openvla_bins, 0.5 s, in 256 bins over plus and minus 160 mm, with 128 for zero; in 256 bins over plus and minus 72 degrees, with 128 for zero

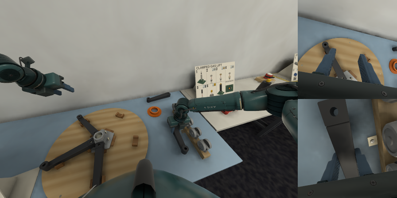R 162 191 604, 0 76 65, 98 -14 17, 32. L -396 -37 469, -2 22 98, 96 -26 7, 48. Base. Camera 579, 0 -77 -64

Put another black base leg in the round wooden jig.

152 138 82 128 122 123 1 128 128 128 128 128 128 112 128 128 128
